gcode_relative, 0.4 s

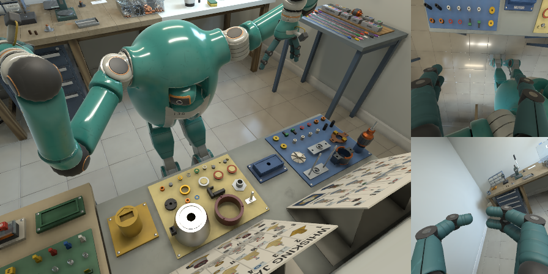R 208 -475 476, -92 -38 -5, -31 81 -49, 21, tips 0 -20 129, 12 18 131, -12 18 131. L 259 314 274, 0 0 -100, 0 -100 0, 126, tips 0 75 145, 12 -74 147, -12 -74 147. Base. Camera 849 -295 709, -61 32 -72, 46 89 1

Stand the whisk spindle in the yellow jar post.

T1 G91 G1 X34.8 Y79.3 Z-2.3 A-23.4 B18.2 C-15.3 S20.3
